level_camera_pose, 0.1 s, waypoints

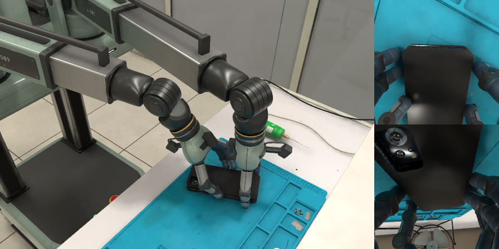R 83 620 535, 54 83 -12, 35 -9 93, 68, tips 0 -44 146, 12 43 147, -12 38 147. L 139 628 522, 10 100 0, -26 3 -96, 81, tips 0 50 146, 12 -48 147, -12 -48 147. Camera 648, 0 65 76, 100 0 0
R521655384554583488535491593068t500500500i500500500m500500500 L535657380510600500474503404081t500500500i500500500m500500500

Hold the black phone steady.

R521656384554583487535492593053t500503500i500495500 L535657380510600500473502404082i500499500
